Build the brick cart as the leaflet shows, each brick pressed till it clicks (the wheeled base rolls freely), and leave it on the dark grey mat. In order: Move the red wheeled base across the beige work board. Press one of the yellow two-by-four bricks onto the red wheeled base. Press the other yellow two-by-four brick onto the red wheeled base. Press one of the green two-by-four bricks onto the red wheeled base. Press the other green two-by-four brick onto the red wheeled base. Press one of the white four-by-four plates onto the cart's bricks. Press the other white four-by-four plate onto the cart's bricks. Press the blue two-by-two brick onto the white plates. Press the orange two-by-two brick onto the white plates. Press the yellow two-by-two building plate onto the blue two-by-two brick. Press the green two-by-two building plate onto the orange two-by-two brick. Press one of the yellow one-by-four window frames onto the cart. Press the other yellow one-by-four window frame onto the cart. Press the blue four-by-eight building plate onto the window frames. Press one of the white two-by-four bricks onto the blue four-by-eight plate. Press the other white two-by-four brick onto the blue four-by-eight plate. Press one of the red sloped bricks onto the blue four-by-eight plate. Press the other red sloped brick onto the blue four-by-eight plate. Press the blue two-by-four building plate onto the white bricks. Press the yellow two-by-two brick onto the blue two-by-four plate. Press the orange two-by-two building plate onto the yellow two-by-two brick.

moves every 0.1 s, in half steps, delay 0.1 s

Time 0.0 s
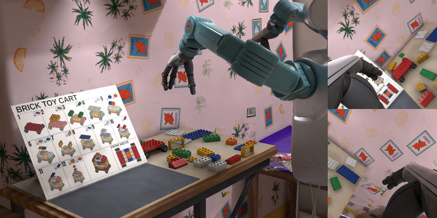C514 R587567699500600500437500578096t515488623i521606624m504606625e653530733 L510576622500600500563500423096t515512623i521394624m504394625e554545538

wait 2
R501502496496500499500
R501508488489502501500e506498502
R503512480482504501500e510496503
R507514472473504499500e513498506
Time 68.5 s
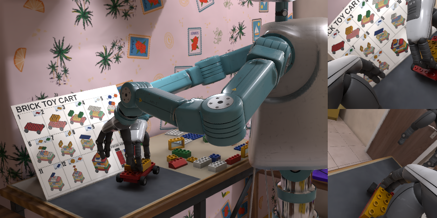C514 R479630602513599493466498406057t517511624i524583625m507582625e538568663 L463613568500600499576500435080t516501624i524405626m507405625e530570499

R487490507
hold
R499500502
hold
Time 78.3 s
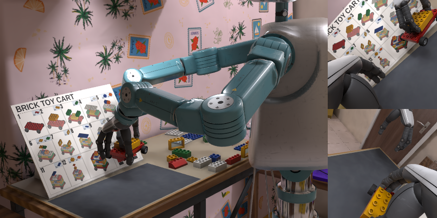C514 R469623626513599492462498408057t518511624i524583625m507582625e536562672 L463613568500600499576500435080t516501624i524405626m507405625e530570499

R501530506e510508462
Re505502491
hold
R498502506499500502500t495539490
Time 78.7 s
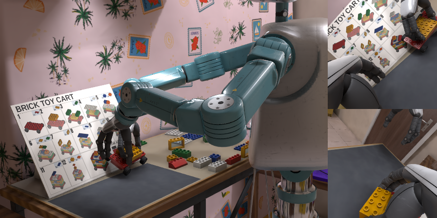C514 R470630625513599493461498408057t521511624i524584625m507582624e537565662 L463613568500600499576500435080t516501624i524405626m507405625e530570499

hold
hold
hold
R498486506500500500500e494496556
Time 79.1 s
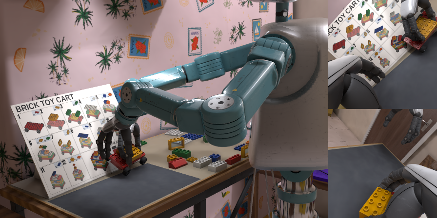C514 R470630625513599492461498408057t521511624i524584625m507582624e537565662 L463613568500600499576500435080t516501624i524405626m507405625e530570499

R499472507t494539490e493492581
R503468510
R499464504
R499474502
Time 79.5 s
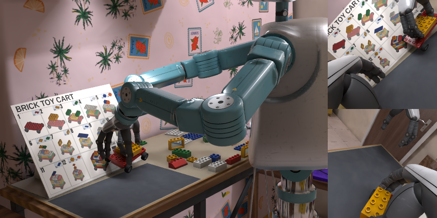C514 R470626626513599493461498408057t518511624i524584625m507583625e536563673 L463613568500600499576500435080t516501624i524405626m507405625e530570499

hold
hold
hold
hold
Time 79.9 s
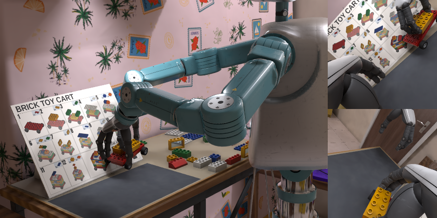C514 R470623626513599493461498408057t514511624i524583625m507583625e536562675 L463614568500600499576500435080t516501624i524405626m507405625e530570499

R496500502498502493500
R499500502495502491500t502539490m499479494
R503500500495500493500
hold
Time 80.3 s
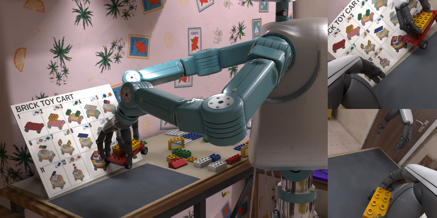C514 R469622626516598490460498408057t514511624i524583625m507583625e536562669 L463613568500600499576500435080t516501624i524405626m507405625e530570499

hold
hold
R500500500t504539490
hold
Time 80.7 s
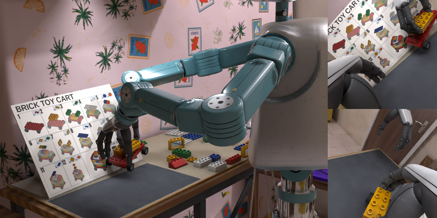C514 R470622626517598489460497408057t514511624i524583625m507583625e536562668 L463613568500600499576500435080t516501624i524405626m507405625e530570499

hold
hold
hold
hold
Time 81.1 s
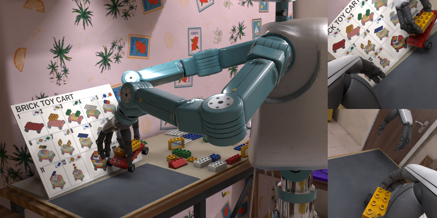C514 R470623626517598489460497408057t515511624i524583625m507583625e536562668 L463613568500600499576500435080t516501624i524405626m507405625e530570499

hold
hold
Re501502486
hold
Rt504539490
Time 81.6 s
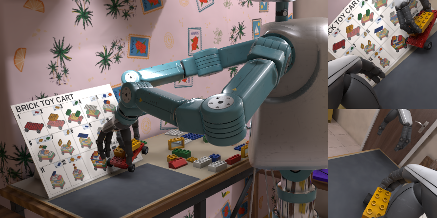C514 R470622626517598489460497408057t515511624i524583625m507583625e536562667 L463613568500600499576500435080t516501624i524405626m507405625e530570499

hold
hold
hold
hold
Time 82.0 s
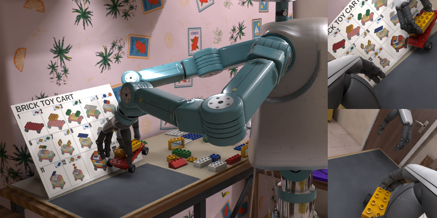C514 R470623626517598489460497408057t517511624i524584625m507583625e536562666 L463614568500600499576500435080t516501624i524405626m507405625e530570499

R500500500e502508494
R500504500e502508494
R501512506
R501514508
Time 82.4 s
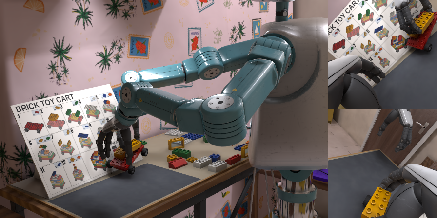C514 R470623626517598489461496408057t517511624i524584625m507583625e536562665 L463614568500600499576500435080t516501624i524405626m507405625e530570499

hold
hold
R494486501503500505500
R498474499506500512500
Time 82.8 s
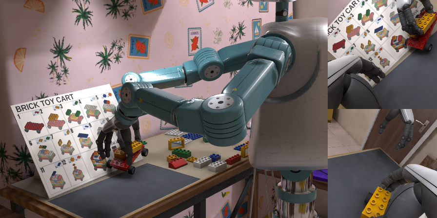C514 R470624626517598490460497408057t517511624i524584625m507583625e536563665 L463613568500600499576500435080t516501624i524405626m507405625e530570499

R508470496507498513500
R516458492509498517500
R519440489510498523500e516530554
R531450486508498522500e515518562
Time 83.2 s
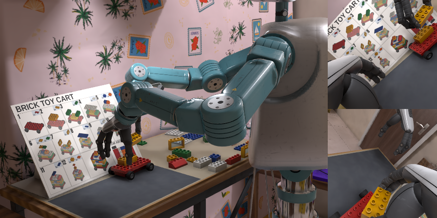C514 R471616626505600496461499408057t517511624i524584625m507583625e540575674 L463614568500600499576500435080t516501624i524405626m507405625e530570499

R548476482504498514500e513512558
R553498478501498506500e513512548
R549508480500498500500e510508539
R536508487e506504525
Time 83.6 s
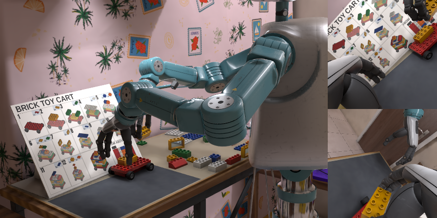C514 R480611622496600500462498407057t517511624i524584625m507583625e543579687 L463614568500600499576500435080t516501624i524405626m507405625e530570499

hold
hold
hold
R496500502500500497500
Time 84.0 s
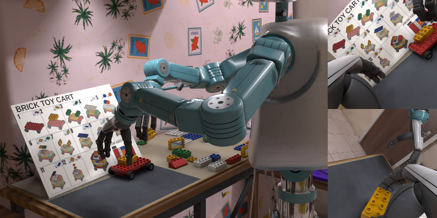C514 R483612621496600500462499407057t517511624i524584625m507583625e544579690 L463613568500600499576500435080t516501624i524405626m507405625e530570499

R478502508492498484500e484472488
R460502515485498470500e472448471
R459498513485500470500e471448462
R469500511490500477500e478456457
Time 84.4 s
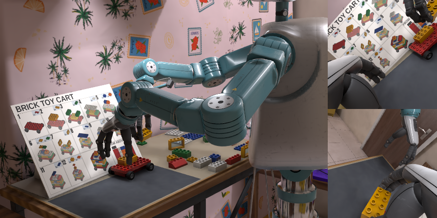C514 R478612623510599493463498407057t517511624i524584625m507583625e541574687 L463613568500600499576500435080t516501624i524405626m507405625e530570499

R475500509492500481500e482458452
R475500509492500484500e482450435
R478500508493500487500e487440413
R488500506496502492500e491442414
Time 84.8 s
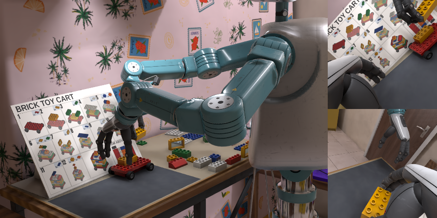C514 R474612624524596487463496407057t517511624i524584625m507583625e536564676 L463613568500600499576500435080t516501624i524405626m507405625e530570499

Re498466450
hold
hold
hold
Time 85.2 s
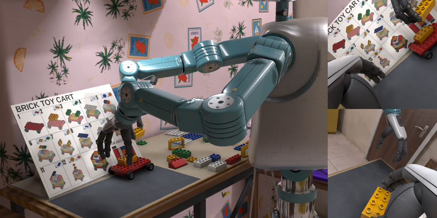C514 R473612625526595485462496407057t517511624i524584625m507583625e535556664 L463613568500600499576500435080t516501624i524405626m507405625e530570499

R500500500
hold
hold
R504502508e500534551
R514506514498498499500e508554587
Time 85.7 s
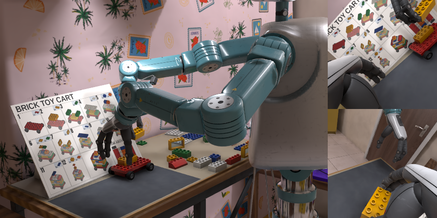C514 R473612625526595486462496407057t517511624i524584625m507583625e535556664 L463613568500600499576500435080t516501624i524405626m507405625e530570499

R525510520e510550584
R525510517e510532561
R523508516498500499500e512522550
R541516532498500496500e522528576
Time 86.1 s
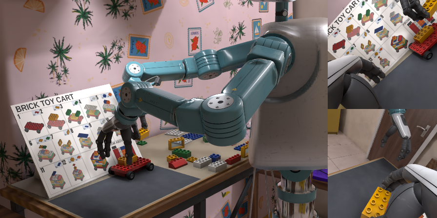C514 R477614628527595486463496407057t517511624i524584625m507583625e537566680 L463613568500600499576500435080t516501624i524405626m507405625e530570499

R566526555498498493500e540542605
R584534568498496493500e555548612
R588534572497496495500t501539490e564544604
R588534572497496495500e568536594
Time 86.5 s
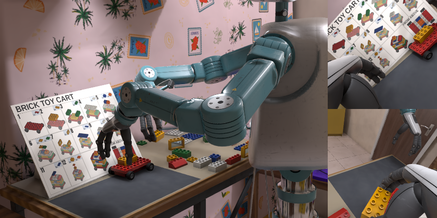C514 R492619640530594485464496407057t517511624i524584625m507583625e545573699 L463613568500600499576500435080t516501624i524405626m507405625e530570499

R588534572496498492500
R588534572496498492500
R587534574498496493500
R587534574498496493500
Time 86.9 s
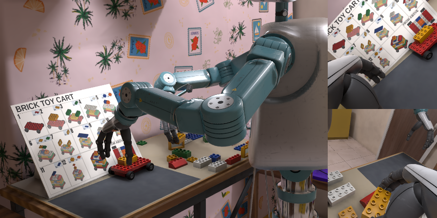C514 R511626655534593483466496406057t517511624i524583625m507583625e560580718 L463614568500600500576500435080t516501624i524405626m507405625e530570499

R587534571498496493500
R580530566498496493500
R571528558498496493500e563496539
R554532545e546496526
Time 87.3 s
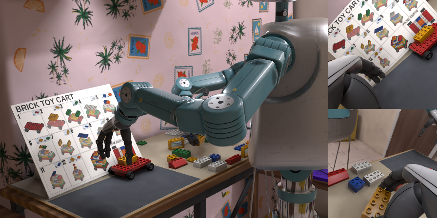C514 R529633669538591483468495405057t517511624i524583625m507583625e577583730 L463613568500600499576500435080t516501624i524405626m507405625e530570499

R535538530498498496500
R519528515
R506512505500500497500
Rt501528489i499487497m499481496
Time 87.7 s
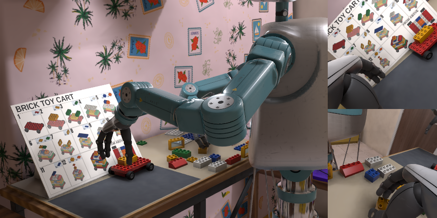C514 R535639675540590482469495405014t518539619i523567623m506568621e585583733 L463613568500600499576500435080t516501624i524405626m507405625e530570499

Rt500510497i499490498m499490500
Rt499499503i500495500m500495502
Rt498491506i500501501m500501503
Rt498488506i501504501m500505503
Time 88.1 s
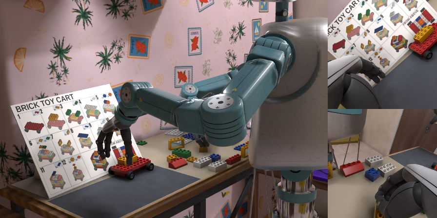C514 R535639674541590482469495405000t518551616i522560623m506557620e584583733 L463613568500600499576500435080t516501624i524405626m507405625e530570499

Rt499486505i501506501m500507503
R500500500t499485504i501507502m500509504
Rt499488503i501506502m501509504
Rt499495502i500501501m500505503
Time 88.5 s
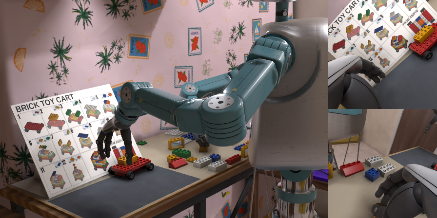C514 R535638675541590482469495405014t516535622i523566624m506561622e584583733 L463613568500600499576500435080t516501624i524405626m507405625e530570499

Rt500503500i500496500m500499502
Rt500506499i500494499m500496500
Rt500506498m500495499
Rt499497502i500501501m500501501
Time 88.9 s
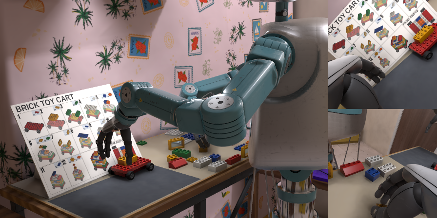C514 R535639674541590482469495405012t516535623i523564624m506562624e584583733 L463614568500600499576500435080t516501624i524405626m507405625e530570499

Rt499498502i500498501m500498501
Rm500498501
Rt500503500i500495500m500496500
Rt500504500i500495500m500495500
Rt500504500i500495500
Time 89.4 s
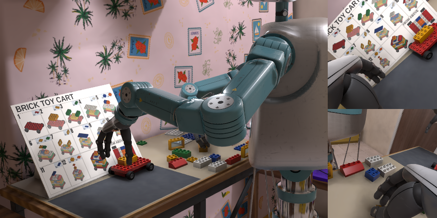C514 R535639674541590482469495405011t515534624i523561625m506559625e584583733 L463613568500600499576500435080t516501624i524405626m507405625e530570499

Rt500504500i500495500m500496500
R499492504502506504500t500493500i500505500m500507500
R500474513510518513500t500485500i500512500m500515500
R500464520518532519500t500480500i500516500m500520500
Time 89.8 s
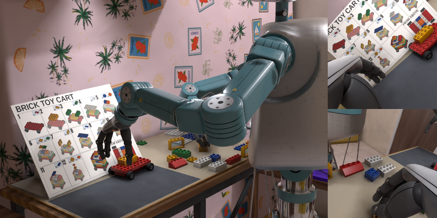C514 R535638675540590482467495406004t515537624i524557626m506557625e585583734 L463614568500600499576500435080t516501624i524405626m507405625e530570499

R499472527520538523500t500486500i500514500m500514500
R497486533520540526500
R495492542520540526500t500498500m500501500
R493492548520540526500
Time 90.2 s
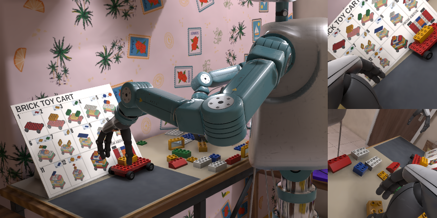C514 R534633681520597488444501417041t515519624i524574626m506576625e597576741 L463613568500600499576500435080t516501624i524405626m507405625e530570499

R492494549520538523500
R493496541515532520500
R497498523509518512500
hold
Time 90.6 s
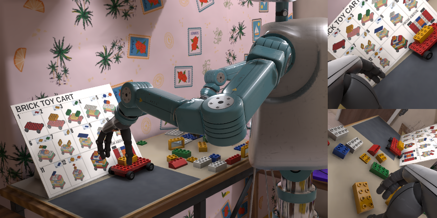C514 R532632691501600498424500435042t515518624i524575625m506575625e609570744 L463613568500600499576500435080t516501624i524405626m507405625e530570499

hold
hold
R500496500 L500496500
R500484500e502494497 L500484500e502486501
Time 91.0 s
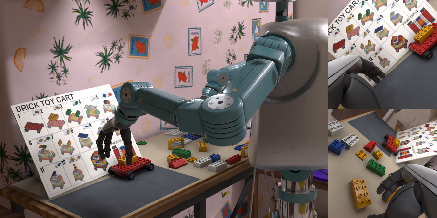C514 R532632692500600500422500437042t515518624i524575625m506575625e610570744 L463613568500600499576500435080t516501624i524405626m507405625e530570499

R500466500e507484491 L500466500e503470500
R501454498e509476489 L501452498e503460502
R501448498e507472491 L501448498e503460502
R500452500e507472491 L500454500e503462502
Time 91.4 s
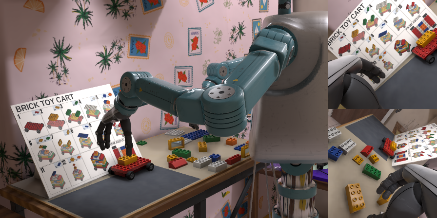C514 R532624691500600500422499437042t515518624i524575625m506575625e611567743 L463605568500600499576500435080t516501624i524405626m507405625e530564499

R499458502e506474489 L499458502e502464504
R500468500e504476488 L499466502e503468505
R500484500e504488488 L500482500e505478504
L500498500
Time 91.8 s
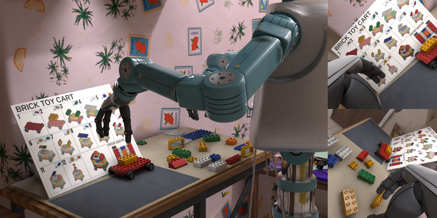C514 R532615692500600500422500437042t515518624i524575625m506575625e612561741 L463597568500600499576500435080t516501624i524405626m507405625e531557500

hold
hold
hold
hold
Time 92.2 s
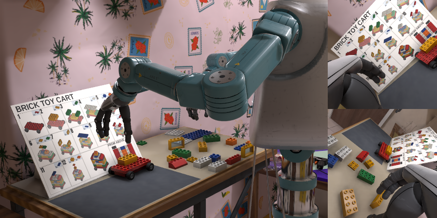C514 R531616692500600500422500437042t515518624i524575625m506575625e613561740 L463598568500600499576499435080t516501624i524405626m507405625e531556501

R504512488501520498500
R509524476501542498500
R512528469500552500500
R512526469500554500500
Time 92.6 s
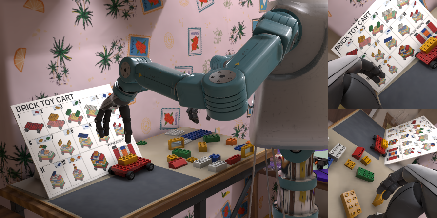C514 R533619688501600500412501453042t515518624i524575625m506575625e614563739 L463597568500600499576500435080t516501624i524405626m507405625e531556500

R511528470500554500500
R509528472502554501500
R509528472502554501500
R508524473502550501500
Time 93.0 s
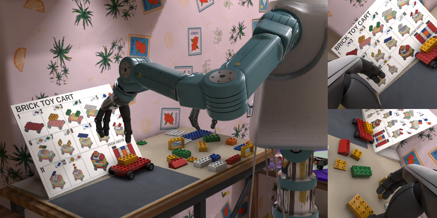C514 R535625682501600500400501491042t515518624i524575625m506575625e616575732 L463597568500600499576500435080t516501624i524405626m507405625e531556500

R505514484502532501500
hold
R500500500500502500500 L500500500
hold
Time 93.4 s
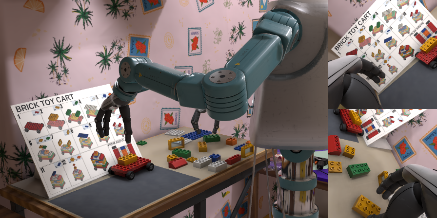C514 R536627679500600500401500510042t515518624i524575625m506575625e617583724 L463597568500600499576500435080t516501624i524405626m507405625e531556500

hold
L501512531t500495500i500504500m499505500
L502526565t500489500i500510500m499511500
L503538594500498500500t499488500i500510500m500512500
L501542608t499489500i500510500m500512500
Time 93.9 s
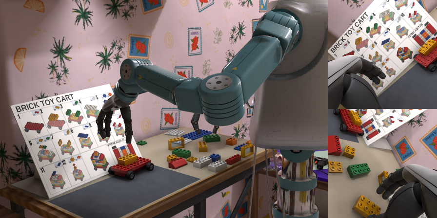C514 R536627679500600500401500510042t515518624i524575625m506575625e617583724 L463600574500600499576500435072t516497625i524409626m506410625e529561505

L502546616500498500500t500490500i500510500m500510500
L503546619502496501500t500497500i500509500m500505500
L504548621t500498500i500505500m500504500
L503546619t500498500i500503500
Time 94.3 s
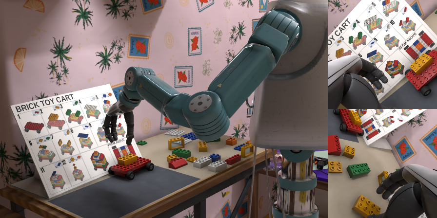C514 R536627679500600500401500510042t515518624i524575625m506575625e617583724 L464610598500600500577499437047t515484625i524422626m506423626e522575523

L502544611500498500500i499503499m500503499
L503542596t501488498i499507498m500506498
L502548568502498501500t500499500i500501500m500501500
L502550540i500498501m500498501
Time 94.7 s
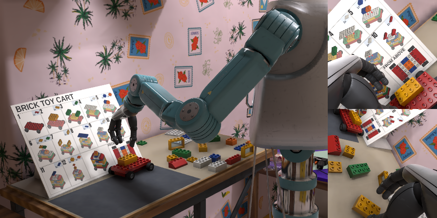C514 R536627679500600500401500510042t515518624i524575625m506575625e617583724 L465619621501600500578499438040t515481624i524427625m506426625e519582544

L500534516t499504501i500496501
Lt500502500i500498500m500498500
hold
hold
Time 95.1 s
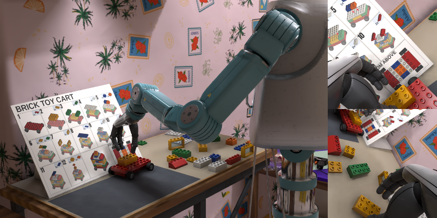C514 R536627679500600500401500510042t515518624i524575625m506575625e617583724 L465626627500600500578500438042t515482625i524425626m506425626e520584549

hold
L501520498
L501538498
L501540498
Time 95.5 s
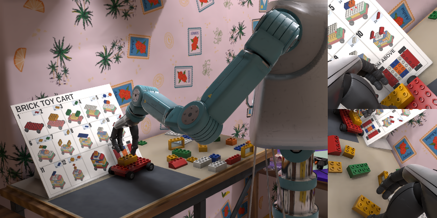C514 R536627679500600500401500510042t515518624i524575625m506575625e617583724 L465629627500600500579500438042t515482624i524425625m506425625e521585549

L498530499
L500518500
hold
hold
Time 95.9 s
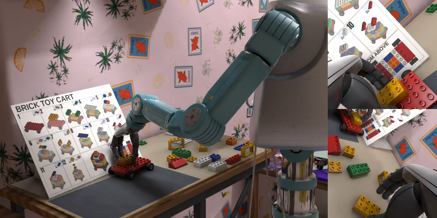C514 R536627679500600500401500510042t515518624i524575625m506575625e617583724 L465634626500600500578500438042t515482624i524425625m506425625e523586550

hold
Lt500495500i500505500m500505500
hold
Lt500495500i500505500
Lt500496500i500505500m500505500
Lt500496500i500505500m500505500
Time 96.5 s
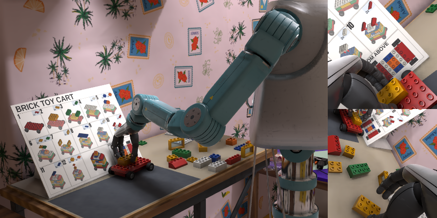C514 R536627679500600500401500510042t515518624i524575625m506575625e617583724 L465634626500600500578500438033t515478624i524429625m506429625e523586550

Lt500496500i500505500m500505500
Lt500499500i500501500m500501500
Lt501486497i499507498m500506498
Lt502473491i498513496m499512495
Lt504463485i498518494m499517493
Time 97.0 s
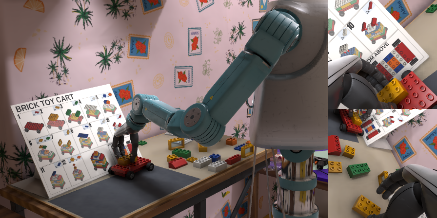C514 R536627679500600500401500510042t515518624i524575625m506575625e617583724 L465634627500600500578500438028t515476625i524433626m506432625e523586550

Lm499516493
Li498520493m499518492
hold
Lt504465485
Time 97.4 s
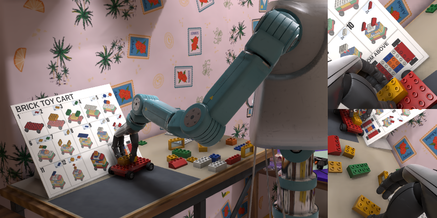C514 R536627679500600500401500510042t515518624i524575625m506575625e617583724 L465634626500600500578500438025t515473624i524433625m506433625e523586550

hold
L501498498
L507492491
L516484480500498500500
L526486470500494500500
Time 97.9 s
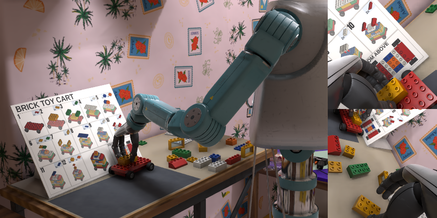C514 R536627679500600500401500510042t515518624i524575625m506575625e617583724 L465633626500600500578500438025t515473624i525433625m506433625e523586549

L534494463500488500500
L536498457498482499500
L537500456498476499500
L539500454500472500500
